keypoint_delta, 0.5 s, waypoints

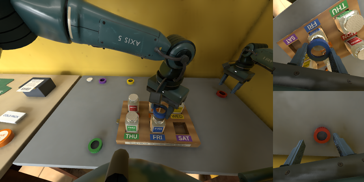R 527 372 461, -1 100 -2, -22 1 98, 70. L 87 292 230, -1 100 1, -69 -1 72, 52. Base. Head -8 41. Camera 445, 0 66 75, 100 0 0

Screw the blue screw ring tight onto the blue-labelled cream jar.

R506516506504501501502500501 L499504500508500493494500506 B500500500
